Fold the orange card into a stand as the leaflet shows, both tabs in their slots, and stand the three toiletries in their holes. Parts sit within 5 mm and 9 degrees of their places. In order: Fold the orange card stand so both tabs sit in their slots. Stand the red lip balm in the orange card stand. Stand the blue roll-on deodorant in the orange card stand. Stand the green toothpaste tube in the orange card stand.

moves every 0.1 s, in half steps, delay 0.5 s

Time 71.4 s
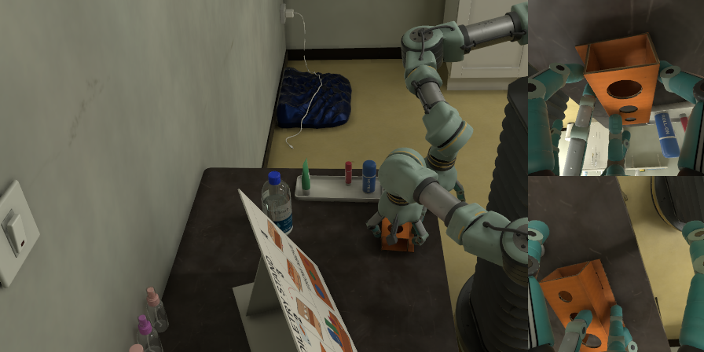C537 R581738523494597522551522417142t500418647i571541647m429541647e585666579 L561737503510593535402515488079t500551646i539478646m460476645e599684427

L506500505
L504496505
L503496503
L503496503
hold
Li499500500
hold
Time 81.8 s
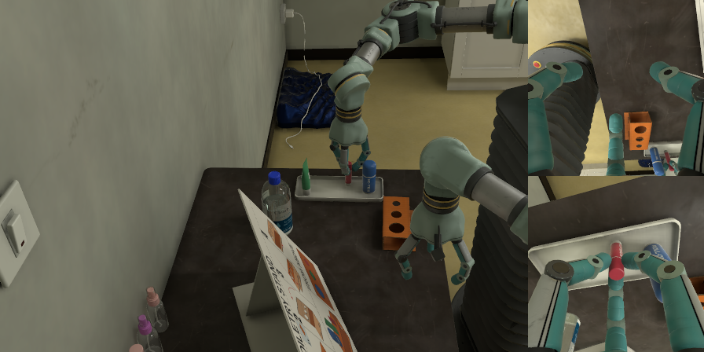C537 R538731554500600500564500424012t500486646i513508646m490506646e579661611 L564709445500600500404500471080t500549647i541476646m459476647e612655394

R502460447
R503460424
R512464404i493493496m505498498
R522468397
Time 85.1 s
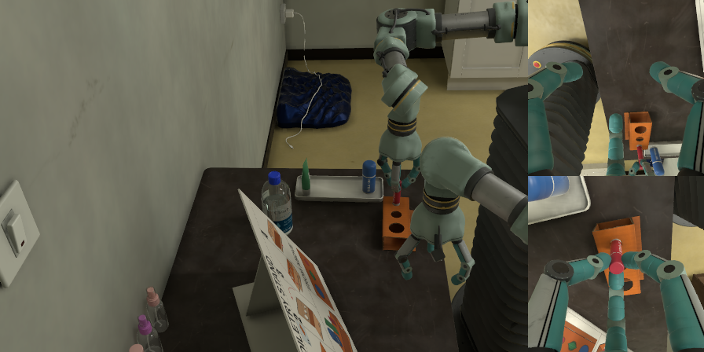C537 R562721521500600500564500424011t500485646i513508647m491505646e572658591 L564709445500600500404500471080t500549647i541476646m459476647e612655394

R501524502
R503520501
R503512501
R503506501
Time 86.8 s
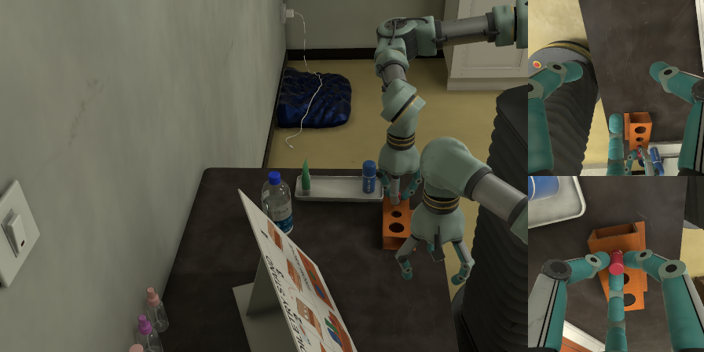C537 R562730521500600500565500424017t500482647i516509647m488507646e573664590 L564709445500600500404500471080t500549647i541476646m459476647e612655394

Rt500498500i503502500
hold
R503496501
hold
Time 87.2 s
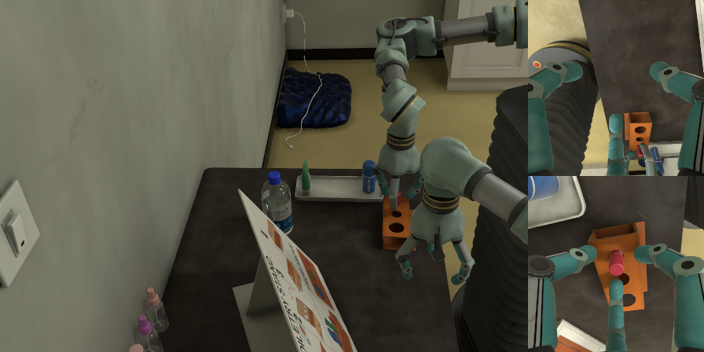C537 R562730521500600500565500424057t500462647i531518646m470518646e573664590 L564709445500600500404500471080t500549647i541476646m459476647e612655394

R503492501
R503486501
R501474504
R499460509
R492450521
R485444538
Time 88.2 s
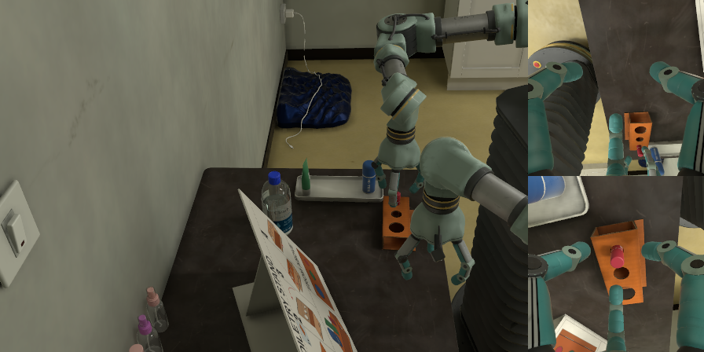C537 R562724522500600500564500424063t500460647i534520646m466520647e572660592 L564709445500600500404500471080t500549647i541476646m459476647e612655394

R464494580
R474498558
R486498536500500500500
R495498518
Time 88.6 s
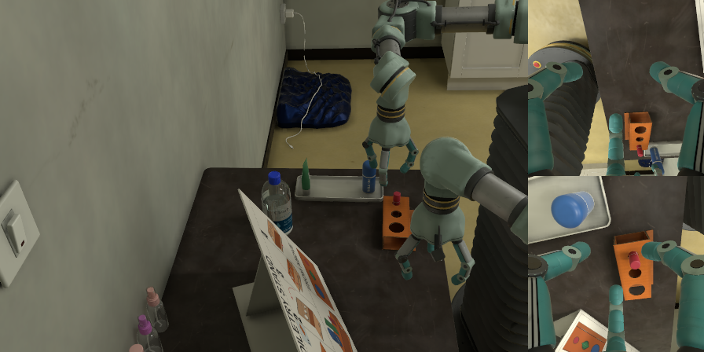C537 R556717535500600500564500424063t500460647i534520646m466520647e575654602 L564709445500600500404500471080t500549647i541476646m459476647e612655394

hold
R501498502
hold
hold
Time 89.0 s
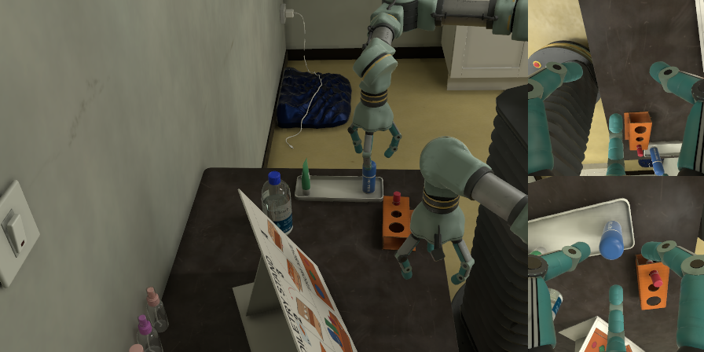C537 R550716546500600500565500424063t500460647i534520646m466520647e578653611 L564709446500600500404500471080t500549647i541476646m459476647e612655394

R503504501t500505500i496498500m504497500
R503514501
R503528501t500505500i496498500m504498500
R502536499t500505500i496498500m505498500
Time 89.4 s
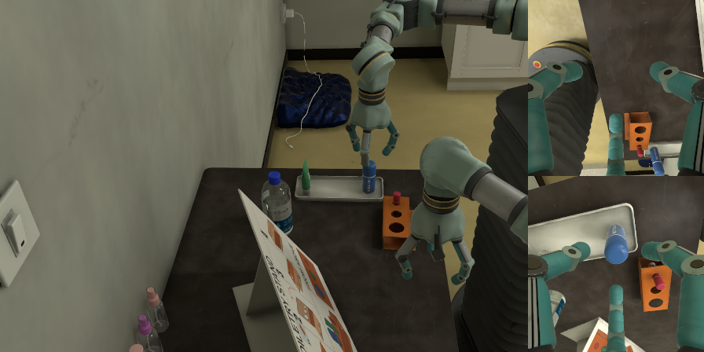C537 R550716547500600500565500424063t500460647i534520646m466520647e578653611 L564709445500600500404500471080t500549647i541476646m459476647e612655394

R502540499t500505500i496498500m504498500
R502538499t500505500i496498500m504497500
R503530501t500505500i496498500m504497500
R501520502t500505500i496498500m504498500
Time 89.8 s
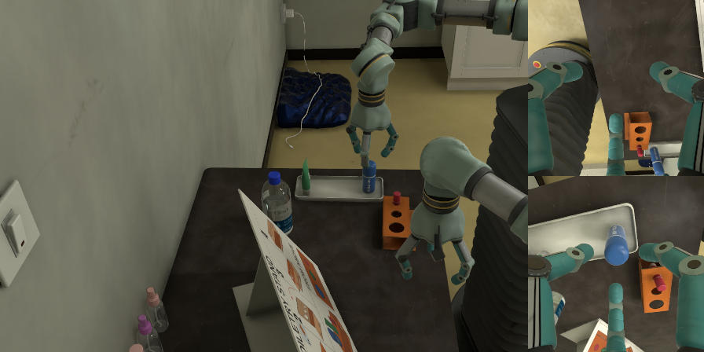C537 R550719547500600500564500424054t500465647i531518646m470517647e578655611 L564709445500600500404500471080t500549647i541476646m459476647e612655394

R503510501t500505500i496497500m504498500
Rt500505500i496497500m504498500
Rt500505500i496497500m504498500
Rt500505500i496498500m504498500
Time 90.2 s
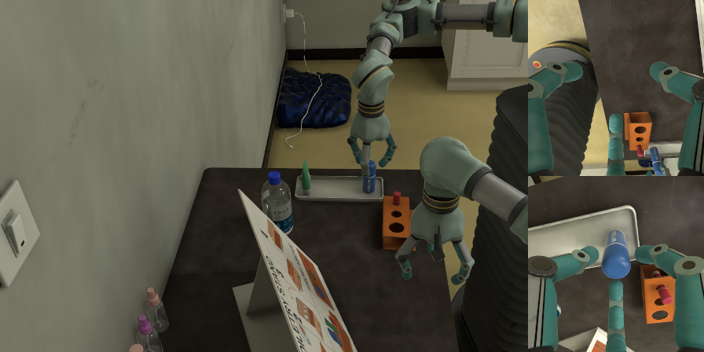C537 R550726547500600500565500424041t500473646i525515646m475514647e578659611 L564709445500600500404500471080t500549647i541476646m459476647e612655394

Rt500502500i496498500m504497500
Ri498499499m502499499
Rt500506497i493496496m507496496
Rt500510495i488493494m512493494
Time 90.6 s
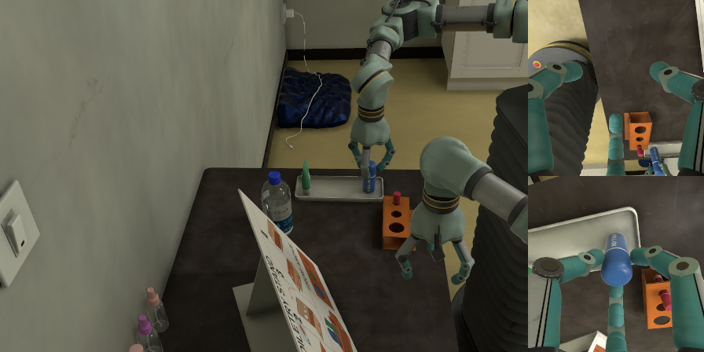C537 R550727547500600500565500424031t500478647i521512646m479512647e578660611 L564709445500600500404500471080t500549647i541476646m459476647e612655394

Rt500511495i487492494m514492493
Rt500507497i492494496m509495496
hold
hold
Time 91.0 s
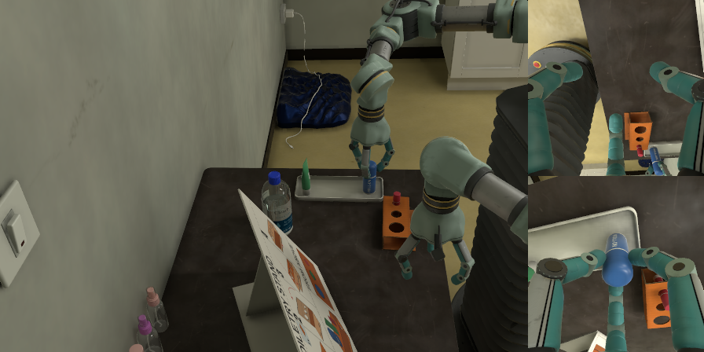C537 R550727547500600500565500424028t500479647i520512646m481511647e578660611 L564709445500600500404500471080t500549647i541476646m459476647e612655394

R501490502
R502482499
R504466492
R506452479
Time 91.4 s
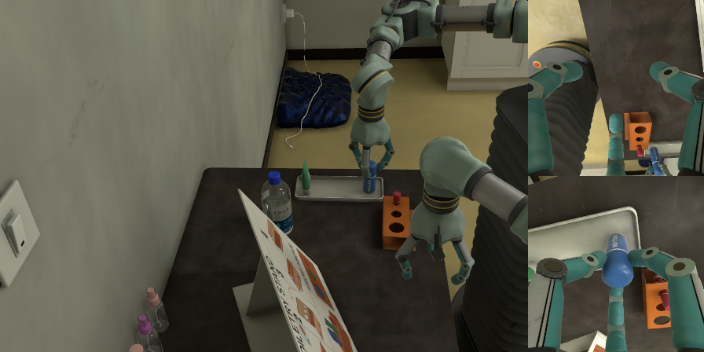C537 R550727547500600500565500424027t500480646i520511646m481511646e578660611 L564709445500600500404500471080t500549647i541476646m459476647e612655394

R510438459
R513434440
R518442417
R521456399
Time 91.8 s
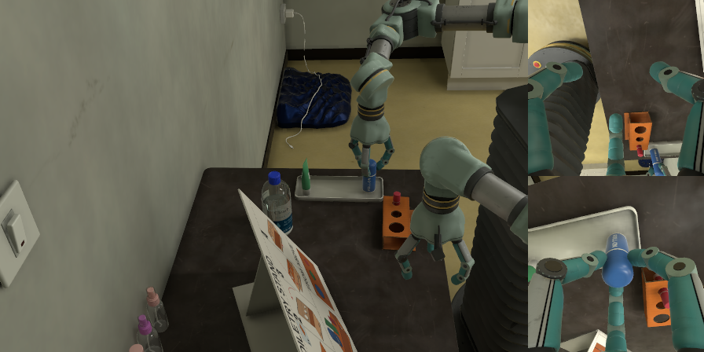C537 R550725546500600500564500424027t500480646i520511646m481511646e578659610 L564709445500600500404500471080t500549647i541476646m459476647e612655394

R525474385
R527486378
R527496378
R525502385
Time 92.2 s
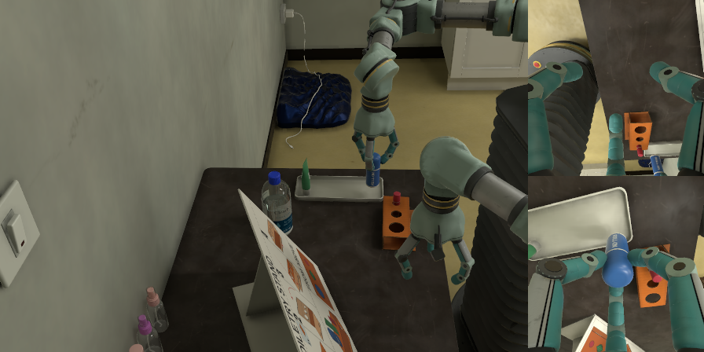C537 R551715537500600500565500424027t500480646i520511646m481511646e575653603 L564709445500600500404500471080t500549647i541476646m459476647e612655394

R523506405
R517510428
R512510457
R505510477
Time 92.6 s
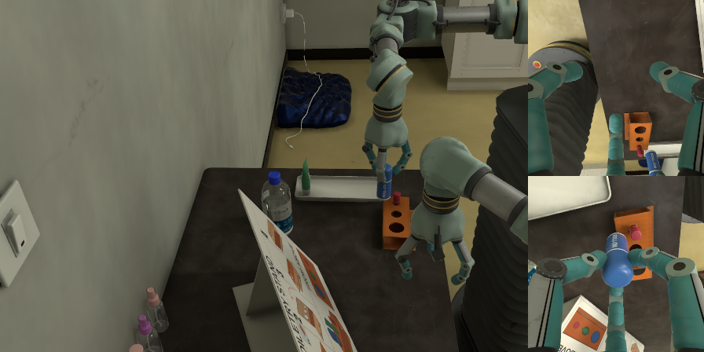C537 R556712513500600501565500424027t500480646i520511646m481511646e571651585 L564709445500600500404500471080t500549647i541476646m459476647e612655394

R502506493498500501500
hold
hold
hold
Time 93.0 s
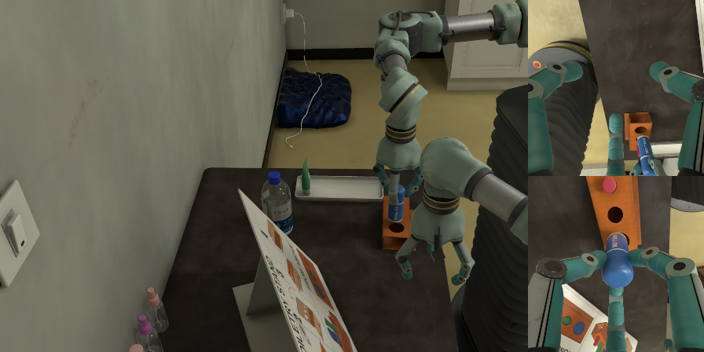C537 R558713501500600501565500424027t500480646i520511646m481511646e570653571 L564709445500600500404500471080t500549647i541476646m459476647e612655394

R503500503
R504504505
R504510507
R502514508
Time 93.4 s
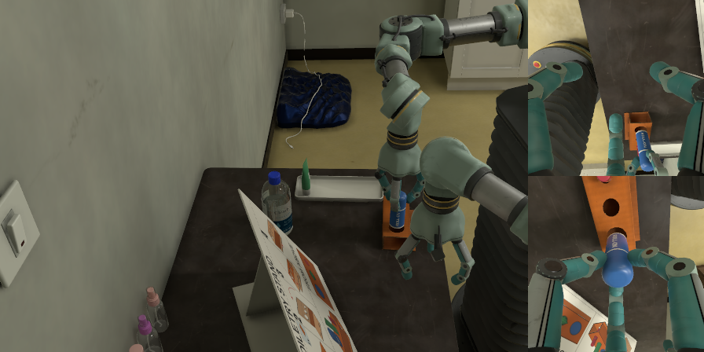C537 R558715500500600500565500424027t500480646i520511646m481511646e570654570 L564709445500600500404500471080t500549647i541476646m459476647e612655394

R502514506i491495497m509494496
R501510504
hold
hold
hold
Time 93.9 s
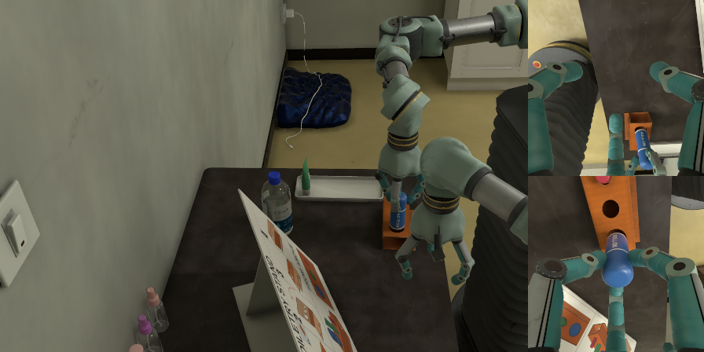C537 R559716501500600500565500424027t500480646i520511646m481511646e570655571 L564709445500600500404500471080t500549647i541476646m459476647e612655394

R503502501
R503508501
R503518501
R503526503
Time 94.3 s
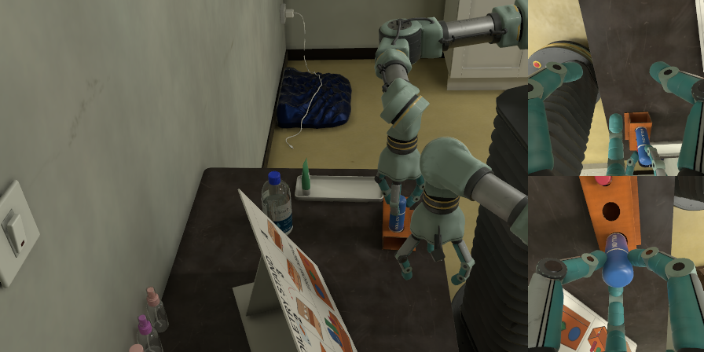C537 R559718501500600500565500424027t500480646i520511646m481511646e570656571 L564709445500600500404500471080t500549647i541476646m459476647e612655394

R503530503
R501530502
R501524502
R503520501
R503512501
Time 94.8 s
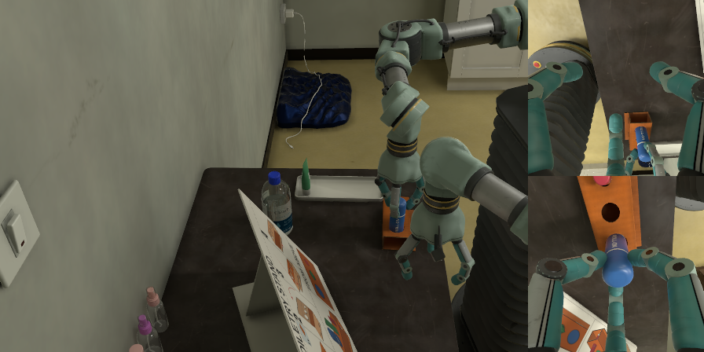C537 R559722501500600500565500424027t500480646i520511646m481511646e570658571 L564709445500600500404500471080t500549647i541476646m459476647e612655394

hold
R501502502
hold
hold
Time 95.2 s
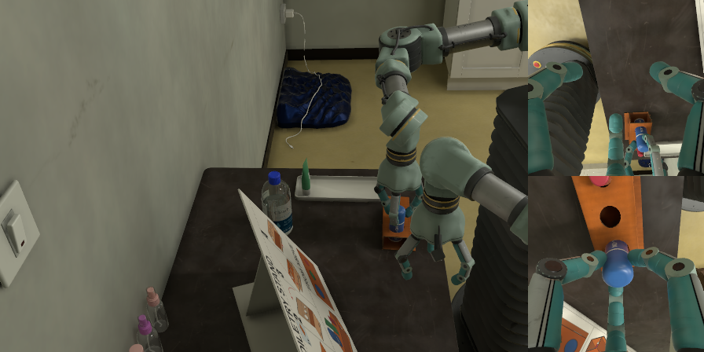C537 R559727501500600500565500424027t500480646i520511646m481511646e570662571 L564709445500600500404500471080t500549647i541476646m459476647e612655394

hold
Rt500505498i493496497m507496497
Rt500502499i498499499m502499499
Rt500499500i501500500m499500500
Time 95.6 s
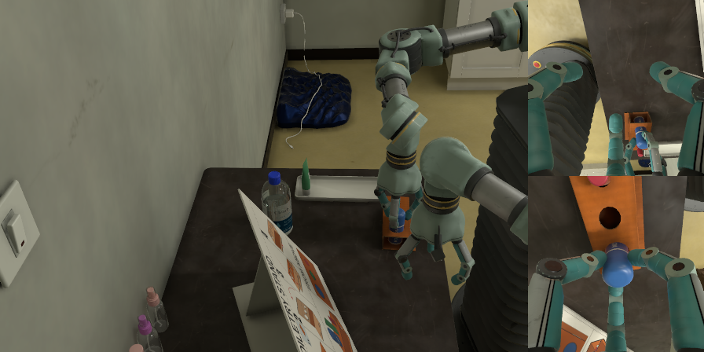C537 R559728501500600500565500424027t500480646i520511646m481511646e571663570 L564709445500600500404500471080t500549647i541476646m459476647e612655394

Rt500498500i502501500m498501500
Rt500497500i503502500m497502500
Rt500496500i504502500m497502500
Rt500491500i506504500m493504500
Ri505503500
hold
Rt500498500
R503496501
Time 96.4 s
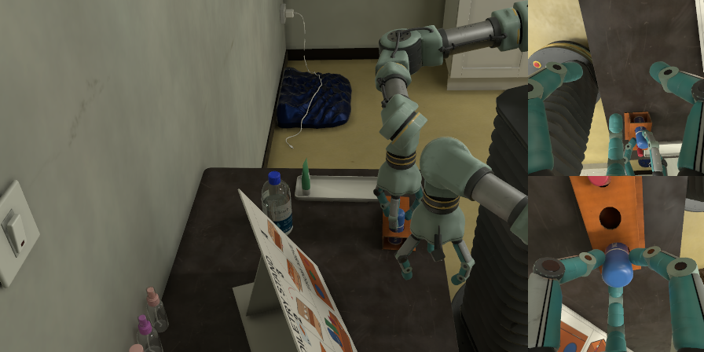C537 R558727501500600500565500424035t500476646i523513646m478513646e571663570 L564709445500600500404500471080t500549647i541476646m459476647e612655394

hold
R503494501
R503488501
R501478504
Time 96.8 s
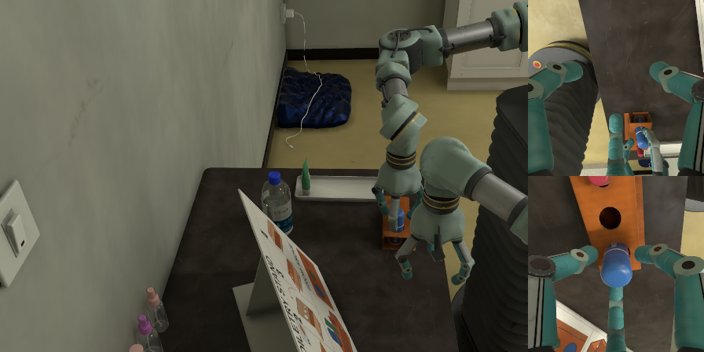C537 R559727501500600500565500424048t500468646i528516647m472516646e571663570 L564709445500600500404500471080t500549647i541476646m459476647e612655394

R496464508500498500500
R486452517500496500500
R470444532500490500500
R452444548500486500500
R435454566500482500500
R420466579500478500500
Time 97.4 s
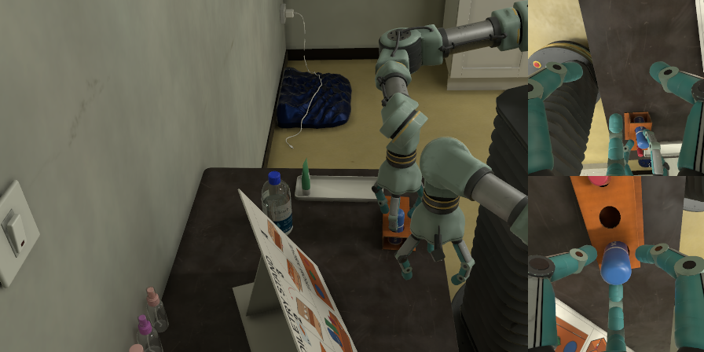C537 R558725501500600500565500424048t500468646i528516647m472516646e570661571 L564709445500600500404500471080t500549647i541476646m459476647e612655394

R410480589500476500500
R405486592500474500500
R405494592500474500500
R405496592501474502500
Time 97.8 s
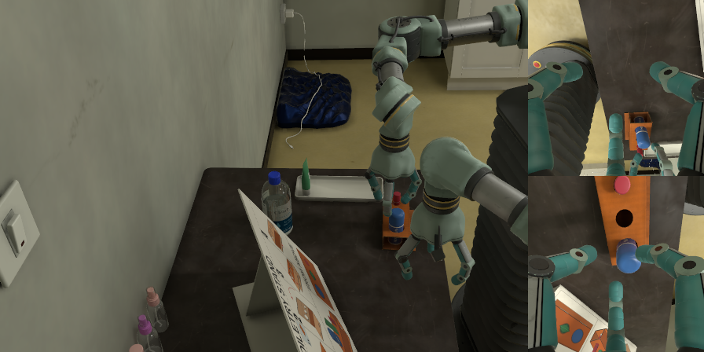C537 R551716508500600500570500429048t500468646i528516647m472516646e570653576 L564709445500600500404500471080t500549647i541476646m459476647e612655394

R405498592501474502500
R406496594501474502500
R414496586500476500500
R427496575500480500500
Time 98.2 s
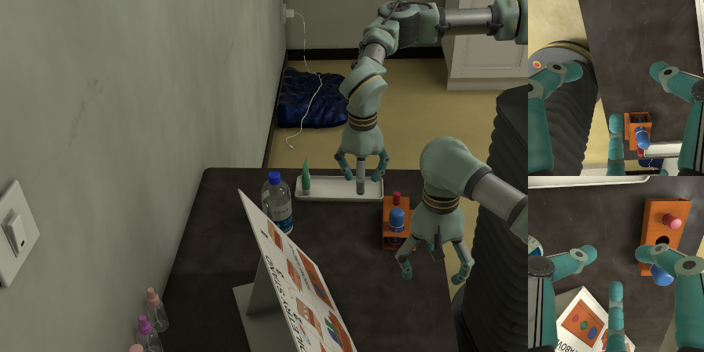C537 R535713524501600500580499440048t500468646i528516647m472516646e571649585 L564709445500600500404500471080t500549647i541476646m459476647e612655394

R446498555501484502500
R464498539501490502500
R481498521501494502500
hold
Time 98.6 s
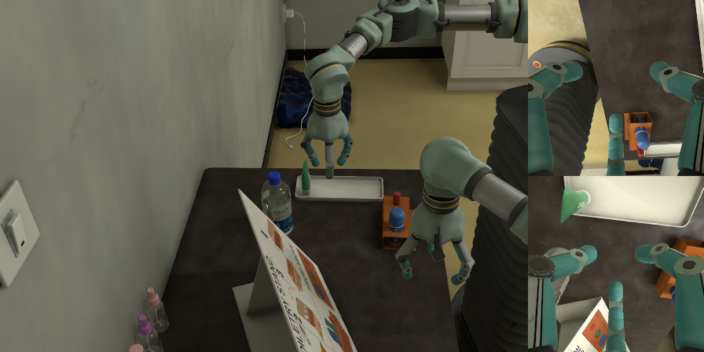C537 R520713538501600500588500452048t500468646i528516647m472516646e571648586 L564709445500600500404500471080t500549647i541476646m459476647e612655394

R501496504
hold
hold
hold
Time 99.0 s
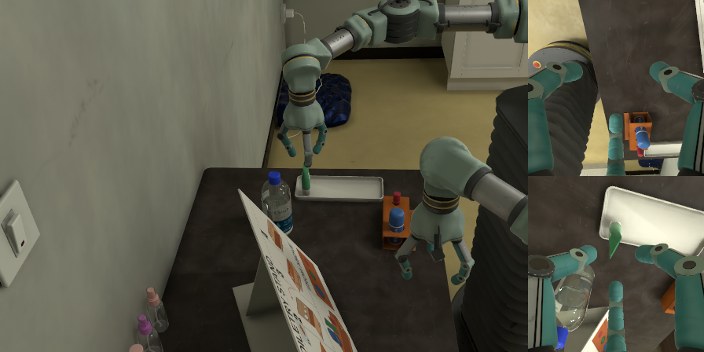C537 R510713547501600500591499460048t500468646i528516647m472516646e571648583 L564709445500600500404500471080t500549647i541476646m459476647e612655394

hold
R504498501
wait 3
R507504502500496500500t500504500i496497500m504498500
R509510501500492500500
R511522501500486500500t500504500i496498500m504498500
R513530500500484500500t500504500i496498500m504498500
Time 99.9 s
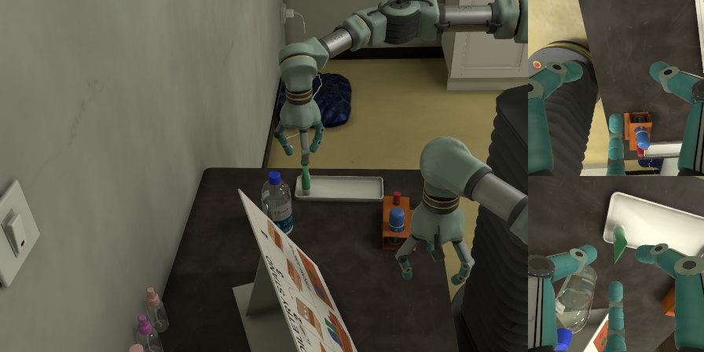C537 R509713548500600500592500460048t500468646i528516647m472516646e571648583 L564709445500600500404500471080t500549647i541476646m459476647e612655394

R511536501500486500500t500504500i496498500m504498500
R509534501t500504500i496498500m504498500
R505526503498496501500t500504500i496498500m504498500
R503518503t500504500i496498500m504498500
Rt500504500i496497500m504498500
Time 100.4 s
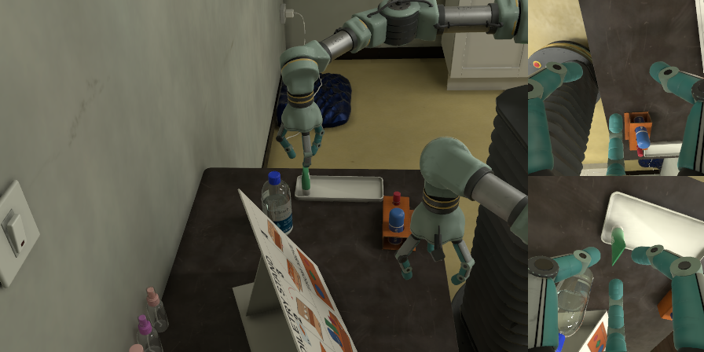C537 R511718547500600500595500468037t500474646i523513647m477513646e571650584 L564709445500600500404500471080t500549647i541476646m459476647e612655394

R503502501t500504500i496497500m504498500
Rt500504500i496497500m504497500
Rt500504500i495498500m504497500
Rt500504500i495498500m504497500
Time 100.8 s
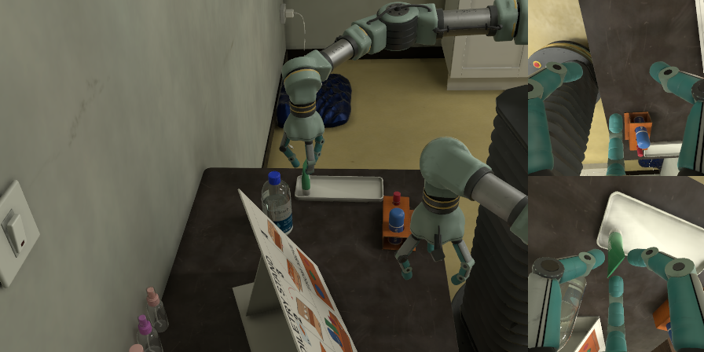C537 R511722547500600500595499470028t500478646i519511647m481511646e571653585 L564709445500600500404500471080t500549647i541476646m459476647e612655394

Rt500504500i495497500m504498500
Rt500504500i495497500m505498500
Rt500499500i500499500m505497500
Rt500503499i496497498m503498498
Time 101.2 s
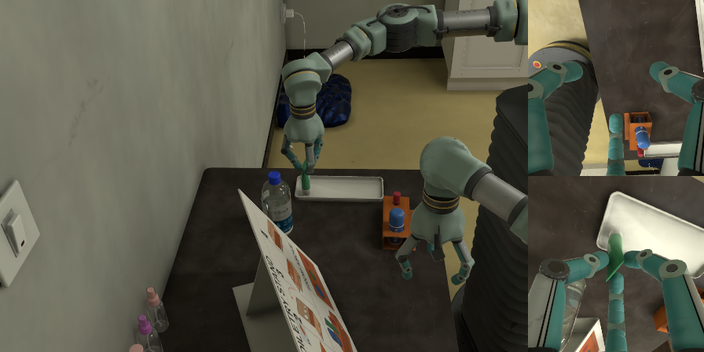C537 R511723547500600500595499470017t500483646i514508647m486508647e571654585 L564709445500600500404500471080t500549647i541476646m459476647e612655394

Rt500507497i492495495m506496496
Rt500508496i491495495m505496495
Rt500508496i493494495m506495496
Ri496494497m504495497
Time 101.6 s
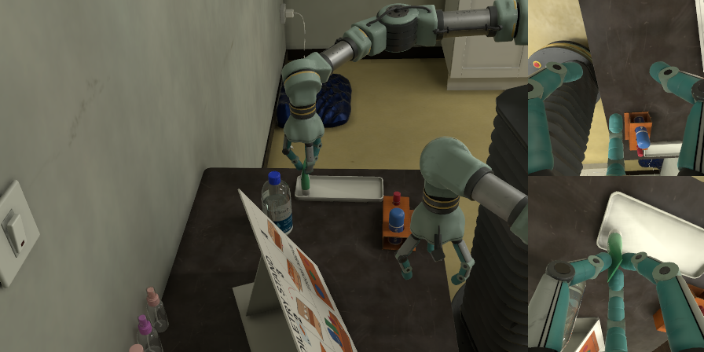C537 R511723547500600500595500470010t500485647i511507648m490506647e571654585 L564709445500600500404500471080t500549647i541476646m459476647e612655394

Rt500507497m504494497
Ri497493497
R503496503
R505490503
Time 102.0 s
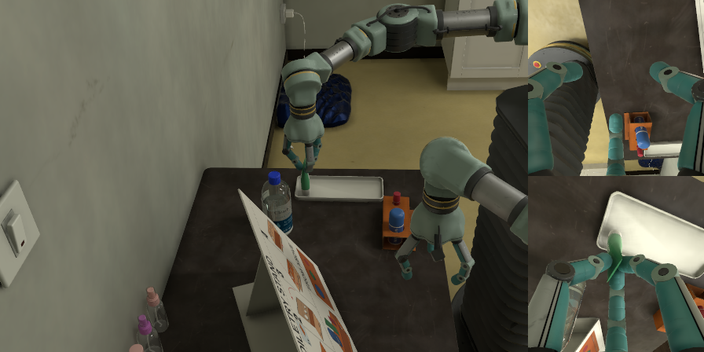C537 R511723547500600500595500470006t500486646i507506646m492506645e571654585 L564709445500600500404500471080t500549647i541476646m459476647e612655394

R506482500
R515474493m503494498
R527466485500498500500
R548464472500496500500t500508496i498493498
